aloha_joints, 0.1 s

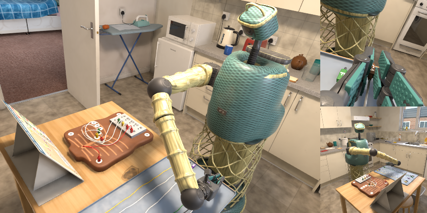R joints 98 -6 57 76 -8 -98 55, 509 242 70, -95 -9 -31, -9 100 0, 11. Torso joints 513. Base. Camera 1241 535 846, -61 -60 -51, -75 65 12
[1.710, -0.106, 0.999, 1.323, -0.145, -1.704, 0.962, 0.10, 0.513, 0.000, 0.000, 0.000]

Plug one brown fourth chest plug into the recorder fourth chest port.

[1.818, -0.081, 1.036, 1.391, -0.166, -1.653, 0.990, 0.00, 0.513, 0.000, 0.000, 0.000]
